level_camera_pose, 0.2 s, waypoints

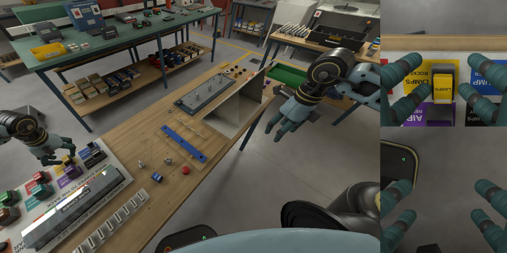R 305 380 300, 0 100 0, 87 0 50, 62, tips 19 -39 131, 19 39 131, -19 39 131, -19 -39 131. L -508 518 278, -12 99 9, 68 1 73, 45, tips 19 32 131, 19 -29 131, -19 -21 130, -19 24 131. Base. Head -16 50. Camera 1448, 0 77 64, 100 0 0
R576595325500600500587500550062t500500500i500500500m500500500r500500500 L373629320488599509568501573045t500500500i500500500m500500500r500500500 B500500500 E500500

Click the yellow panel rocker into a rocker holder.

R576595325500600500587500550063m500500499r500500499 L373623319488599510568501573071t500512500i500486499m500478500r500521500
